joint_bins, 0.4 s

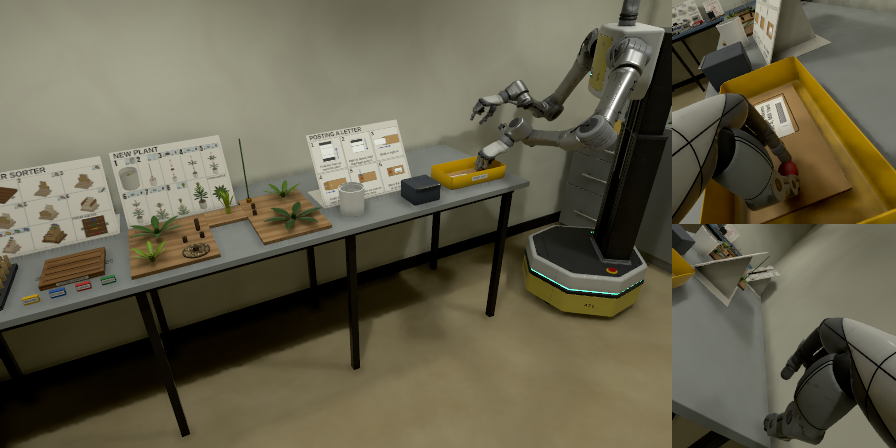R joints 19 20 -44 118 -13 -63 28, 605 -51 921, 50 0 -87, 76 47 44, 27, tips 14 21 134, 16 81 135, 7 47 80, -11 44 72. L joints 23 53 -59 113 2 -73 117, 583 291 790, 21 -21 -95, -77 -64 -3, 6, tips 16 -36 133, 18 -67 135, 7 -47 71, -11 -41 63. Torso joints 761. Base. Camera 709 2234 1530, 25 -85 -47, -97 -25 -5

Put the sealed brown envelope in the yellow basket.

128 128 128 128 128 128 128 67 128 128 128 128 128 128 128 128 128 128 128 128 129 130 130 133 131 125 127 17 126 140 132 127 116 132 128 128 128 128 128 128 128 128 128 128
